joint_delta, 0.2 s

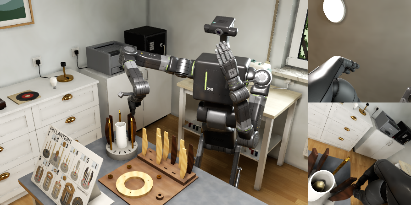R joints 124 63 -132 113 -81 113 -1, 311 -410 1070, -2 -2 -100, -71 -70 3, 0, tips 15 39 124, 16 55 126, 6 46 63, -10 43 56, -22 41 51. L joints 29 -2 -18 136 -60 25 -168, 221 38 1453, -58 -62 53, -65 -4 -76, 96, tips 15 12 123, 21 -106 124, 4 -106 125, -13 -107 122, -28 -104 102. Torso joints 381. Base. Camera 1668 295 1885, -83 -35 -44, -39 92 0

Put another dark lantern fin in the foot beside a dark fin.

R500499500500500500500500t503511496i502489496m500499501r500499500l500500500 B500500500
